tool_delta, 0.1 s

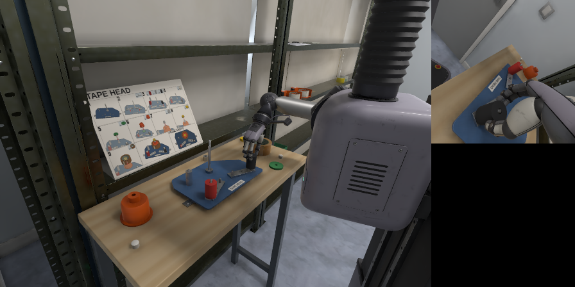R 143 386 756, -1 100 1, -66 0 -75, 35, tips 12 15 105, 20 62 106, 5 63 106, -8 36 46. Base. Camera 1370, 1 41 91, 100 -2 0

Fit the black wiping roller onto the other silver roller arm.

R502464476500500505510t500495500i500507500m500507500r500499504
